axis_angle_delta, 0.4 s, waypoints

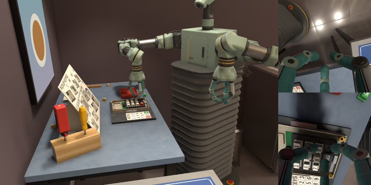R 426 -157 929, -1 -1 -100, -72 70 -1, 30, tips 0 -23 147, 20 12 147, -20 11 146. L 342 383 1048, 0 0 -100, 17 99 0, 25, tips 0 20 147, 18 -10 147, -18 -10 147. Base. Camera 1148 978 1446, -51 -79 -35, -83 55 -4

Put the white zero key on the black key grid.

right position: -9.3 -13.6 0.2; rotation: -0.06 0.08 0.99 30.1; gripper: 3.0; thumb: 0.0 0.0 0.0; index: 0.0 0.0 0.0; middle: 0.0 0.0 0.1
left position: 0.0 0.0 0.0; rotation: 0.99 -0.10 0.05 0.1; gripper: 2.5; thumb: 0.0 0.0 0.0; index: 0.0 0.0 0.0; middle: 0.1 0.0 0.0
base: 0.0 0.0 0.0
